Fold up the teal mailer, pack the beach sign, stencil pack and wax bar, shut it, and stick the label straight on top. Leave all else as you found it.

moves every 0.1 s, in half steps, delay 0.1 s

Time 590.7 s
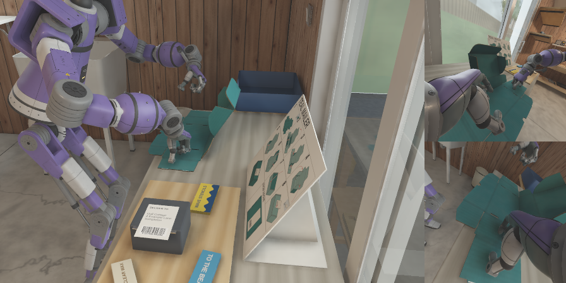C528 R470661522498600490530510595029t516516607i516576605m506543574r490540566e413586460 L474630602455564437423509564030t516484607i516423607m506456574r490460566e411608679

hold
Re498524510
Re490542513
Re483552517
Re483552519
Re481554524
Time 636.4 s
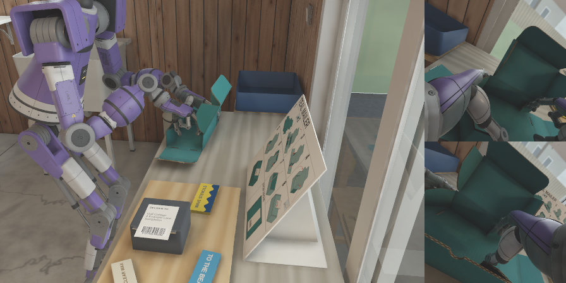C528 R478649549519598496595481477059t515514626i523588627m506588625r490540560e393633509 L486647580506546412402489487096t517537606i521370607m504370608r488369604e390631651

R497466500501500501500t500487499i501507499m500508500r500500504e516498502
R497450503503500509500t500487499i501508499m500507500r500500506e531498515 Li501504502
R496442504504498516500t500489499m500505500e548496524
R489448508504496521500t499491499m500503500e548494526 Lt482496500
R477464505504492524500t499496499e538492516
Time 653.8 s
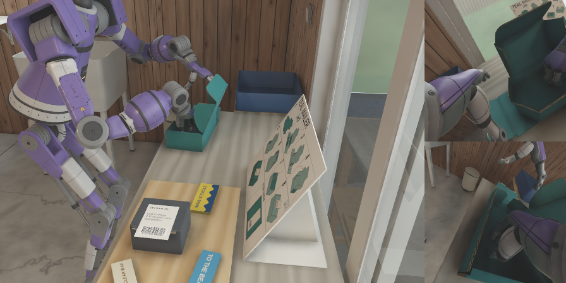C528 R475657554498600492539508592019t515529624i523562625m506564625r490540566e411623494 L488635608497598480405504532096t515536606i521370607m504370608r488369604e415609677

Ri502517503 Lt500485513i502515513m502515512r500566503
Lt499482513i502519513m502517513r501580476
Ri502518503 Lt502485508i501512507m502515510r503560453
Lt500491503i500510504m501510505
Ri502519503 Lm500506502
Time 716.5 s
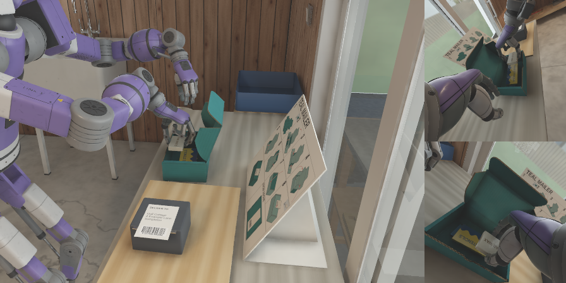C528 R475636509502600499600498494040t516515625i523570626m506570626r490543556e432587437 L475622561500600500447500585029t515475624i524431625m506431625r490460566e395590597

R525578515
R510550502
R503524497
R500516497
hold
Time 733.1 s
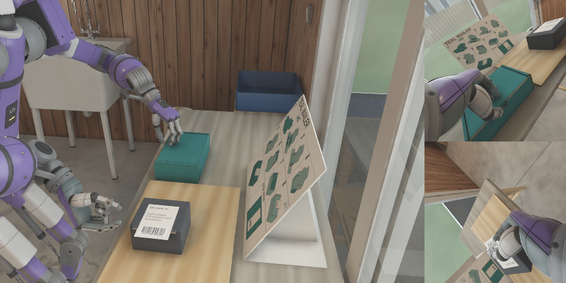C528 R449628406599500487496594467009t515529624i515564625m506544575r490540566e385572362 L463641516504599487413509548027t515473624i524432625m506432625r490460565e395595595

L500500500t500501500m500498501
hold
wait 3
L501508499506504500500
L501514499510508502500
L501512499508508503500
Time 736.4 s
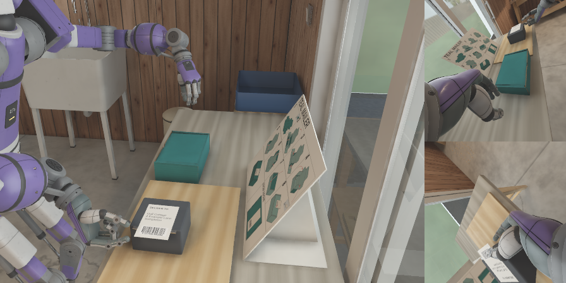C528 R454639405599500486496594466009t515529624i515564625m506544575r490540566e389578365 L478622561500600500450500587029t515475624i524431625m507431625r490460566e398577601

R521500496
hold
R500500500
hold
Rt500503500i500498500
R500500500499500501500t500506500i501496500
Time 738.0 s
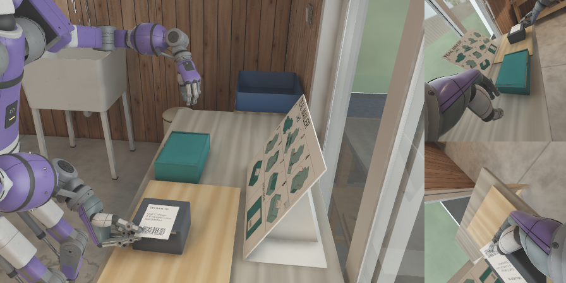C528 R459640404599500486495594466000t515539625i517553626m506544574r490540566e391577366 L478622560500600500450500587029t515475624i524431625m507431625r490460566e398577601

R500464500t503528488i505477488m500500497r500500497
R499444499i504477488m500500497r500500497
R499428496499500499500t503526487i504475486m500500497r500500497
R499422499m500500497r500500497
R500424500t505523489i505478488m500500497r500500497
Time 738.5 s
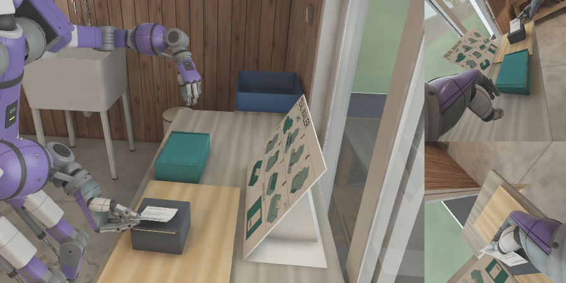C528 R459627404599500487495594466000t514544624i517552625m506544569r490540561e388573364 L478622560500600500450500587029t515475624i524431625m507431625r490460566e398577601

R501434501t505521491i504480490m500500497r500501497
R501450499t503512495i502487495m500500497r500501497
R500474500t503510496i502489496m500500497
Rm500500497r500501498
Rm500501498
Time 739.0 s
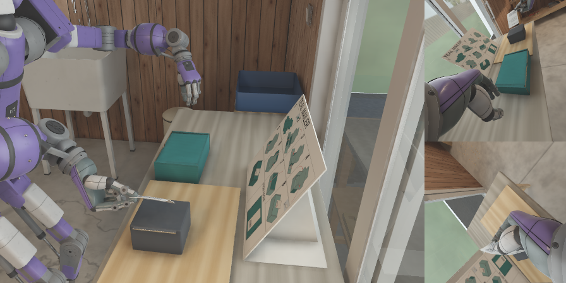C528 R459614405599500487495594466000t514543624i517553625m506544565r490541557e384567361 L478622561500600500450500587029t515475624i524431625m507431625r490460566e398577601

Rr500501499
R501502504500498500500 Lt500501500i500499500m500499500
R505500523499488499500e511494503 L499502493500504500500
R510500548497476497500 L496504487500508500500
R517500578494460497500 L495508480500512500500
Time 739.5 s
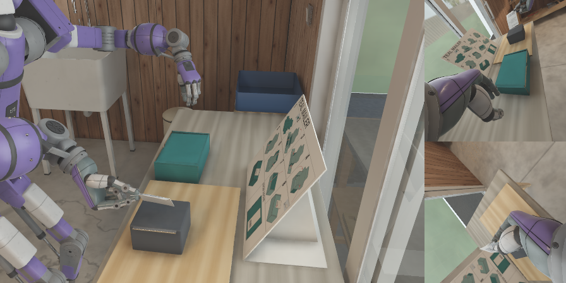C528 R460614408600499492498594465000t514543624i517553625m506545563r490543556e385567361 L478622560500600500452500588031t515476624i524430625m507430625r490460566e398577601

R521502599493450496500 L493510476500514500500
R522500607493446496500t504513495i502488495 L492510472500516500500
R522500607493444496500t505516494i503485494 L492510472500516500500
R525498609493444496500t505518492i503483492e542496521 L492510472500518500500
R526498611493444493500t504521491i502480490e549492525 L492512472501518499500
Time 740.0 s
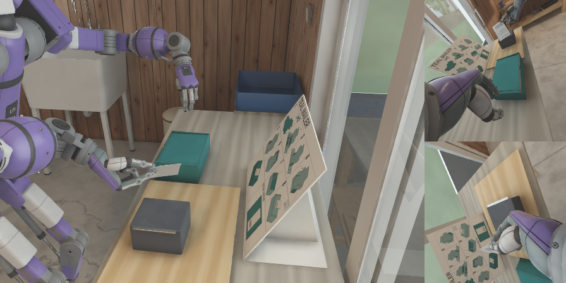C528 R465614435593496536518591463000t516543624i520552625m506545563r490543556e393568365 L476625553500600500464500593031t515476624i524430625m507430625r490460566e400580599

R526498608493444493500t504523489i502477488 L492510472501516499500
R526498608493444496500t506526488i504476487 L492510472500516500500
R526498611493444496500 L492510472500516500500
R528498612493444496500 L493510473500518500500
R530498612492442494500t507525488 L493510473500518500500
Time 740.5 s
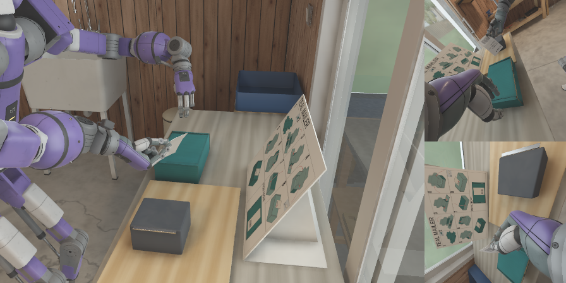C528 R470614464566496575539588471000t514544624i517552625m506545563r490543556e406566373 L474627546501600501478499598031t515476624i524430625m507430625r490460566e403583597

R530498612492442494500 L492510472500518500500
R529506611493446496500 L492512472500516500500
R529518608493448496500 L492510472500516500500
R524530585494458497500 L495508477500514500500
R516534560496470499500 L495506483500510500500
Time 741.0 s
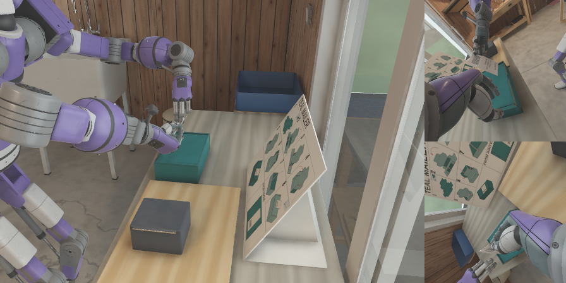C528 R476616493524499597553584488000t514544624i517552625m506545563r490543556e423562389 L472630539501600501493499600031t515476624i524430625m507430625r490460566e406587594

R509524530497484500500 L496504490500506500500
R504508510
R500502500499500499500t507518492i503482492m500500499r500501500
Rt507510496i501490496
hold
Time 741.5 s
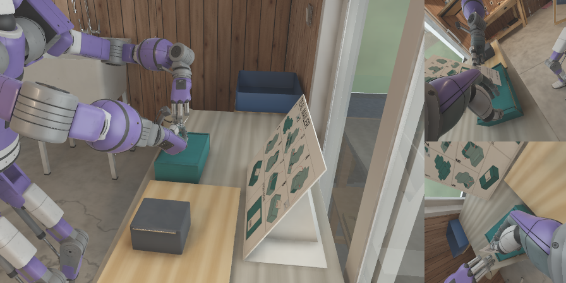C528 R477621499514500599554583492000t514543624i517553625m506545563r490543556e427564397 L471631537502600501497499600031t515476624i524430625m507430625r490460566e408588592

hold
R496496501500498500500t506512496
R492494500500494500500 L500502500
R499506499 L500504500
R509520497 L500506500
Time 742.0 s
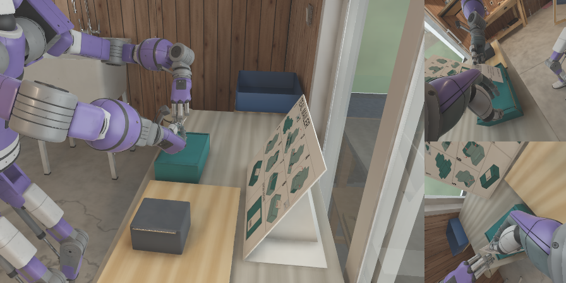C528 R476620499512500599555583493000t515543624i517553625m506545562r490544556e427563396 L471631537502600501497499600031t515476624i524430625m507430625r490460566e408588592

R517526498
R520524498500500497500 L500504500
R520522498500500494500 L501504499
R517524498500500492500 L501506499
R514520497499500490500 L500506500
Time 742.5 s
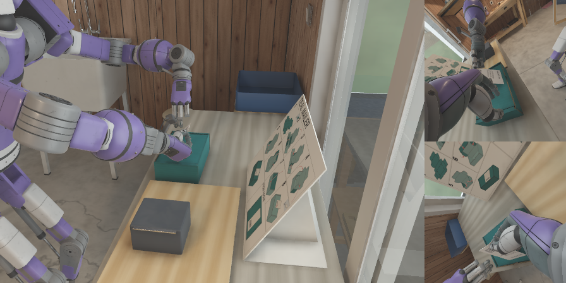C528 R480626499511500599557582494000t515543624i517553625m506545562r490544556e427569397 L471632537501600501497499600031t515476624i524430625m507430625r490460566e408588592

R511520497499500490500 L500506500
R507514499499502490500 L500504500501500499500
R503514497499502490500 L500504500
R501510499499500493500 L500504500
R500508500499500493500
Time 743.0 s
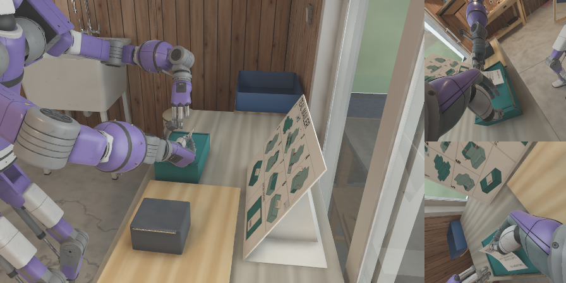C528 R482630498512500599564577492000t515543624i517553625m506545562r490544556e426577397 L471633537502600502497499600031t515476624i524430625m507430625r490460566e407588592

hold
hold
hold
L498500480
L494500459
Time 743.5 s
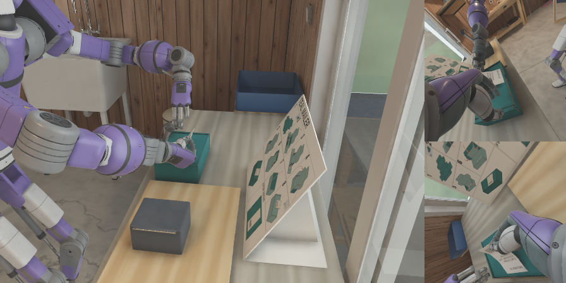C528 R482631498512500599566575492000t515543624i517553625m506545562r490544556e425579397 L472634537502600502497499600031t515476624i524430625m507430625r490460566e407589592

L490500435e516508485
L487500423
L486500413
L486500416499500501500
L487500426
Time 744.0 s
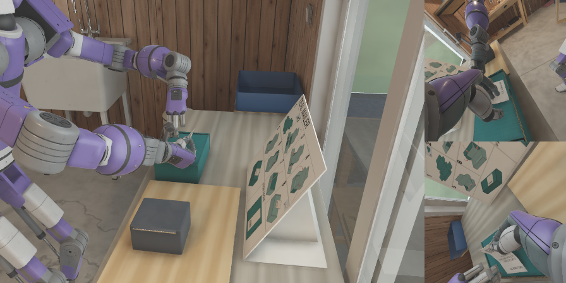C528 R482631498512500599566575492000t515543624i517553625m506545562r490544556e425579397 L469634519502600502497498600031t515476624i524430625m507430625r490460566e412592587

L490502446
L495506469
L499514490
L500518500
L500518503
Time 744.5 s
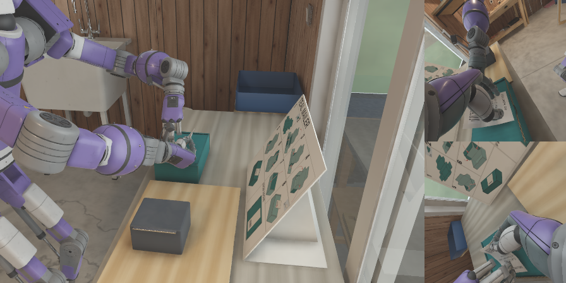C528 R482631498512500599566575492000t515543624i517553625m506545562r490544556e425579397 L467636509501600501497499600031t515476624i524430625m507430625r490460566e415595582

R497500500 L500516500
R496500501 L500516500
R494500500 L500514500
R494500500 L500512500
L500510500
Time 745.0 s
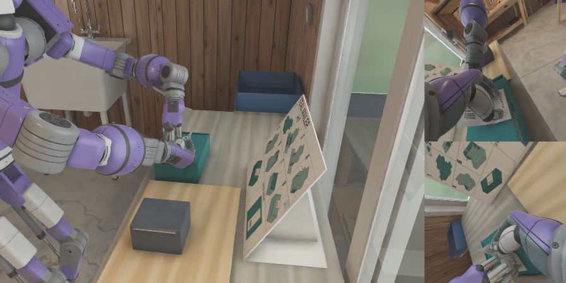C528 R481631498512500599566575492000t515543624i517553625m506545562r490544556e425579397 L467639510501600501497499600031t515476624i524430625m507430625r490460566e414597582

R499500501 L500510500
L500508500
L500508500
hold
hold
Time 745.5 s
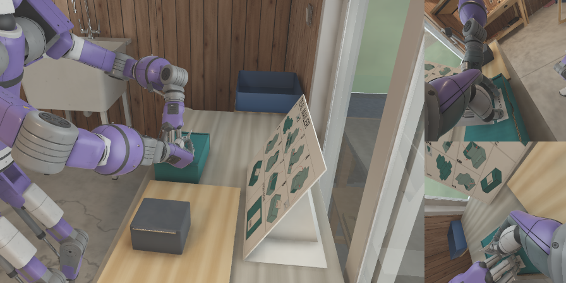C528 R481631498512500599566575492000t515543624i517553625m506545562r490544556e425579397 L467641509502600501497499600031t515476624i524431625m507430625r490460566e414597582

hold
Rt504506498i501495498 Li500499500m499499501
Rt500501500i500499500
Rt500499500i500501500
Rt500498500i500502500 Lm500499501
Rt501498500i500502500 Li500498501
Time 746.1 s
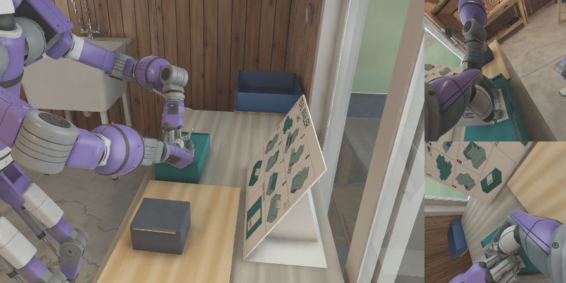C528 R481631498512500599566575492000t514541624i516554625m506545562r490544556e425579397 L467641509502600501497499600031t515476624i524431625m506431625r490460566e414598582

Rt500497500i499503500
Rt500490500i498510500m500499504r500498504
Rt500489500i498514500r500497506
Ri499514499m500499507r500497507
Ri499510499m500500504r500499505 Li500497500
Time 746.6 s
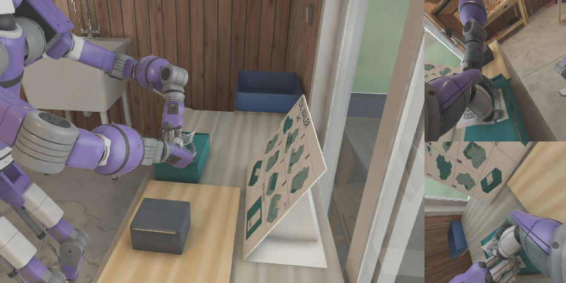C528 R481631498512500599566575492009t515531624i515566625m507544566r490541561e425579397 L467641509502600501497500600031t515476624i524431625m506430625r490460566e414598582

Rt500498500r500500504 Lm501498501
Ri500501500m500500505
Ri500498501
Ri500497501m500500502
Ri500496501m500500501
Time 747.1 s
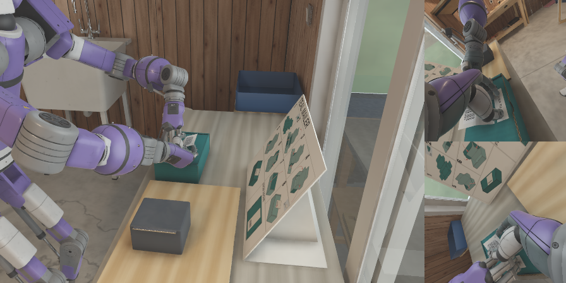C528 R481631498512500599566575492015t515528624i514573625m507543573r490540566e425579397 L467641509502600501497500600032t515476624i524429625m507431625r490460566e414598582

Ri500496500 Li500499500
Ri500496500
Ri500497500 Li500500501
R500500500i500497500 Lm500498502
R500500497
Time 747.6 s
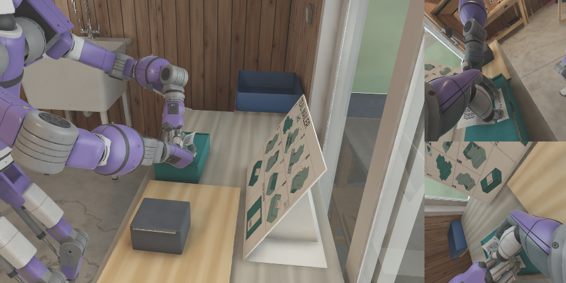C528 R481631498512500599566575492012t515528624i515567626m507543574r490540566e425579397 L467641509502600500497500600032t515476624i524429626m507431625r490460566e414598582

R500502492 Lm499497501
R500502486i500499500
R498500480 Li500500499
R496498476 Li500501499
R498498472i501500500
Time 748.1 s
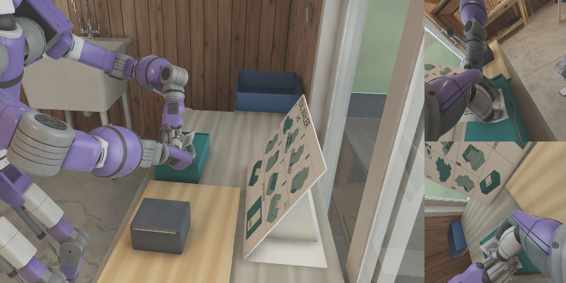C528 R481631496512500599566575492012t515528624i515566626m507543574r490540566e423579395 L467641509502600501497499600031t515475624i523430625m506429626r490460566e414597582

R499496467
R502494473 Lt501501501
R503496483i500499499 Lm501501500
Lt501501500m501502499
Ri499499500 Lt501501500m501502500
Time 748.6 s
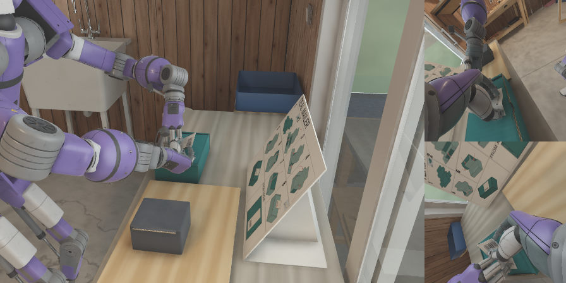C528 R480630490512500599566575492012t515528624i515566625m507543574r490540566e421578390 L467641509502600501497499600033t515476625i523430625m506428626r490460566e414597581

Lm500502500
Lm500502500
Lt501500500m500502500
R500500503
hold
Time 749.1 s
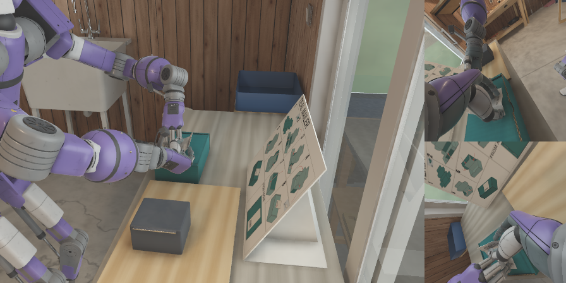C528 R480630490512500599566575492012t515528624i515566626m507543574r490540566e421578390 L467641509502600501497499600032t515477624i523430625m506430625r490460566e414598581

hold
hold
R503500503 L500504500510500502500t501499500
R506502506 L500504497520500500500
R510502510 L499502496525500500500
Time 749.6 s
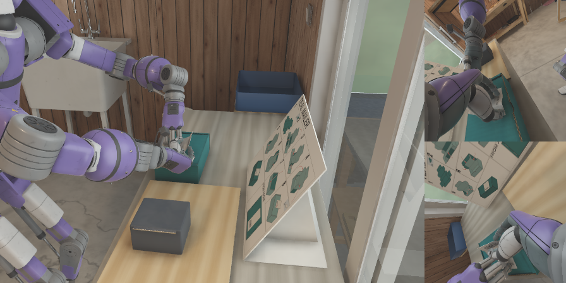C528 R480630491512500599566575492012t515528624i515566626m507543574r490540566e421578391 L467641509502600505497495600032t515477624i523430625m507430625r490460566e415597581

R512504516 L499502499525500500500m500501501
R514504520 L499502499517500500500t499500500
R514504523 Li501499501
R512504521
R511502520 Lm500499500
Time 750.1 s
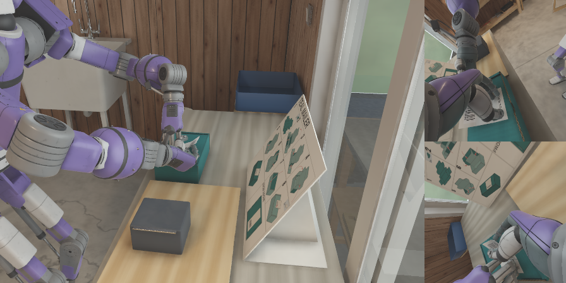C528 R483631495511500599566575492012t515528624i515566626m507543574r490540566e423579395 L467640509502598518497483598030t515476624i524431625m507431626r490460566e419596578

R507502513 Li500498500
R505500509
hold
Lm500499500
Li501498501
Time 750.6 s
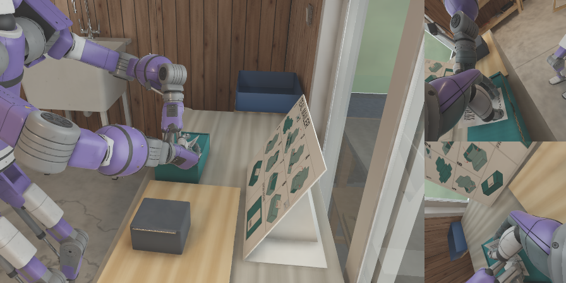C528 R485631498512500599566575492012t515528624i515566626m507543574r490540566e425579398 L467640509502598518497483598031t515476624i523431625m506431625r490460566e419596578

hold
hold
R501502504 Li501497501
R501502507
R500500508
R500500508
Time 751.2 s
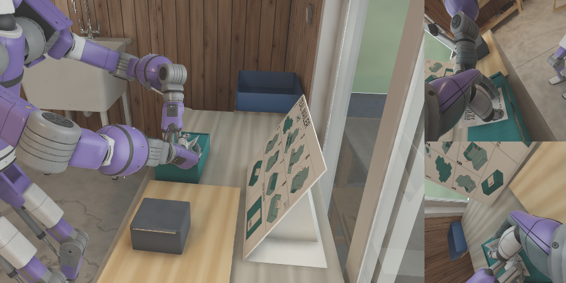C528 R485632498512500599566575492012t515528624i515566626m507543574r490540566e425579399 L467640509502598517497483598031t515476624i524431626m506430625r490460566e419596578

hold
hold
Li500496500
hold
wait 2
R510498499
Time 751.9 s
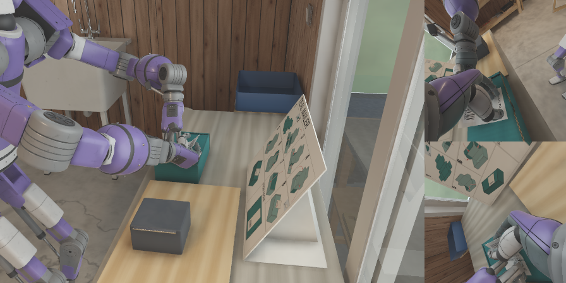C528 R485631499512500599566575492012t515528624i515566626m507543574r490540566e426579399 L467640509502598518497483598031t515476624i523430625m506430625r490460566e419596578

R518496496 Li501496501
R527492493 L500506503
R527488485 L500506503497500500500
R518480461 L499508504490500501500
R505472436 L499510504484500501500
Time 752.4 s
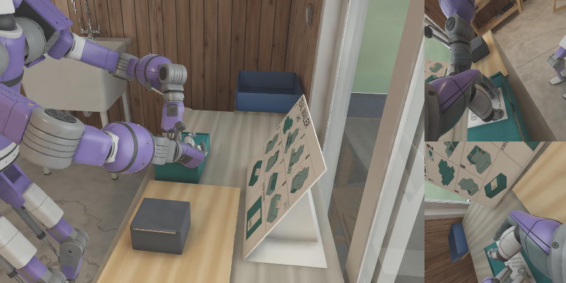C528 R490630497511500599566575492012t515528624i515566626m507543574r490540566e426578400 L467640509502599516497484599031t515476624i524430625m506430625r490460566e419596578

R492462425 L499510504483500502500
R483458428 L499510504484500501500
R474452436 L500508506486500500500
R469452441 L500508506489500500500
R471456453 L500508503493500501500i500496502
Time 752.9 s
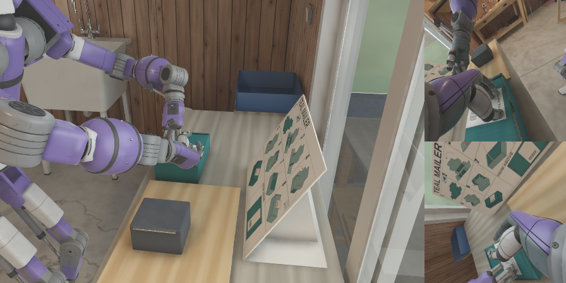C528 R486619479512501599566575492012t515528624i515566626m507543574r490540566e420569386 L467641509502600501497499600031t515476624i524430625m506430625r490460566e414597581

R479468464 L499508501496500501500i500497501
R489482480
Lt501500500
Li500499500
hold
Li501500500
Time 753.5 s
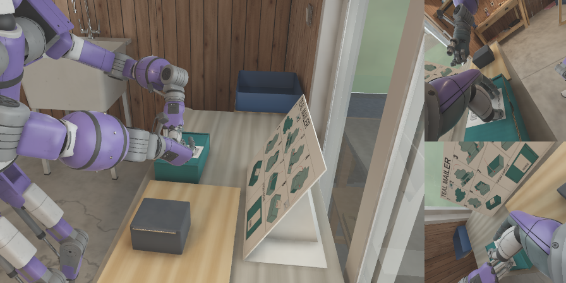C528 R482613473512500599566575492012t515528624i515566626m507543574r490540566e414562379 L467641510502600498497502600033t515476624i524428626m506430625r490460566e413598582

Li500501500
L500508500501498501500
L497508500503496500500
L496506501503494500500i500501499
L496508501503492500500
L496506501503492500500i500501499
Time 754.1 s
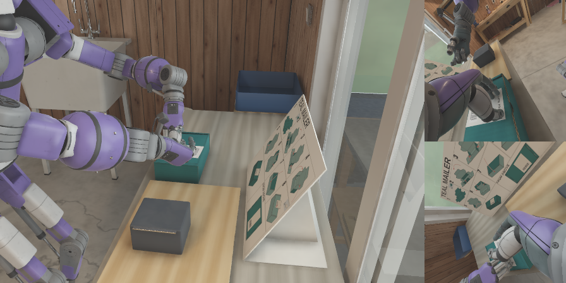C528 R482613473512500599566575492012t515528624i515566626m507543574r490540566e414563379 L467641509502600500494501600032t515476624i524429625m506430625r490460566e413598582

L494506503501494501500i500501500
L496506504501496501500
L497506503t501500500
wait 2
L499508501
Li499500500
L497510503
L497512503t499500500
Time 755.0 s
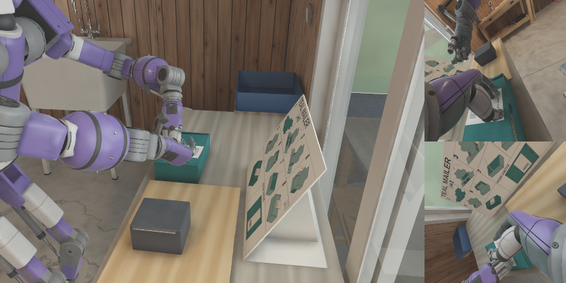C528 R482613473512500599566575492012t515528624i515566626m507543574r490540566e414563379 L466641509502600500490500600032t515477624i523430625m506430625r490460566e412598583

Li500500501m500500501
L499510501
L499500501
L504488501
L527482493501508501500
L551484481499514501500
L553498483500512500500i500500499
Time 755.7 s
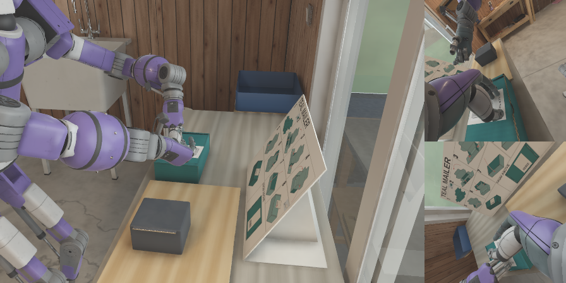C528 R482613473512500599566575492012t515528624i515566626m507543574r490540566e414563379 L468639509502600500492500600032t515477624i523430626m506430626r490460566e414597582

L537510489
L518516496
L507516499
L501516501
L500516503m500499500
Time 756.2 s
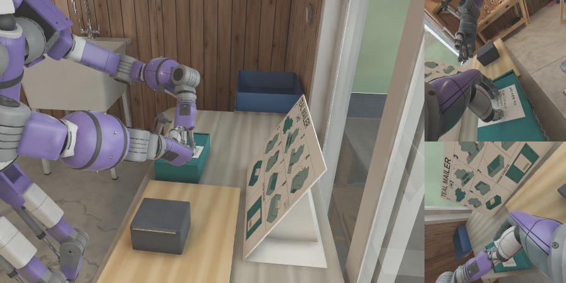C528 R482613473512500599566575492012t515528624i515566626m507543574r490540566e414563379 L476640506502600500497500600031t515477624i523430625m506431625r490460566e420598574

hold
L500512503t501499500
L501502501e503494506
L506490500i500500501
L527484496
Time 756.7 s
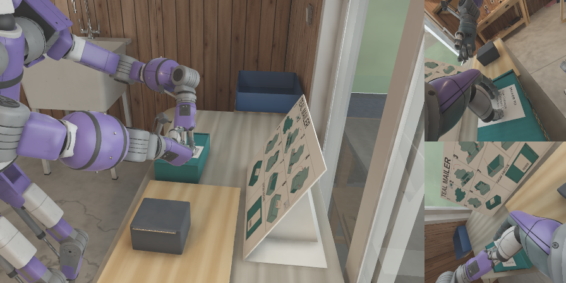C528 R482613473512500599566575492012t515528624i515566626m507543574r490540566e414563379 L477641506502600500497500600031t515476624i524430625m506430625r490460566e420598575

L545484490
L545498490
L536508491t500501500i500500499
L517516498
L506518500
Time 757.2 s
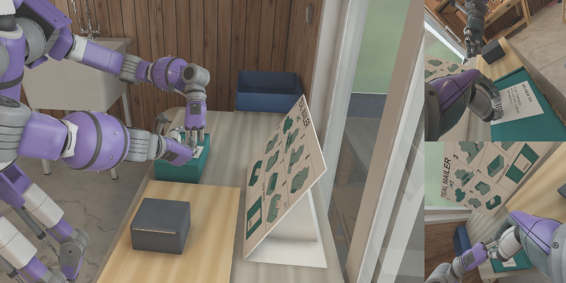C528 R482613473512500599566575492012t515528624i515566626m507543574r490540566e414563379 L485639505501600500497500600031t515476624i523430626m506430625r490460566e426597569

L500516500
L500516503500500500500
L500518503t500497500m500501500
Lt500491499i500503500m500503500r500500498
Lt501486497i499506499m500506498r500500497
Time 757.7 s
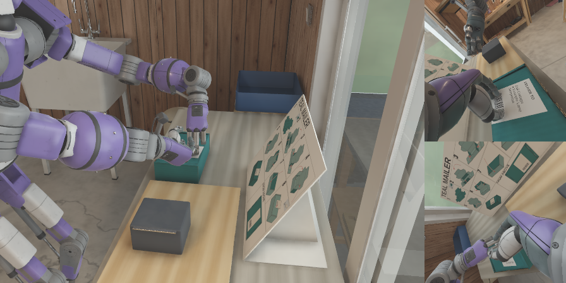C528 R482613473512500599566575492012t515528624i515566626m507543574r490540566e414563379 L486640504502600500497500600032t516477624i524430625m506431625r490460566e426597568

Lt501485497i499507499r500500497
Lt500491498i499506499m500502499r500500497
Lt499511502i501497501m500494502r500500503
Rt500497500i500502500 L500510508t499514503i501495501m500493502
Rt500492500i500508500 L500488511503498500500t499517502i501488501m500489501
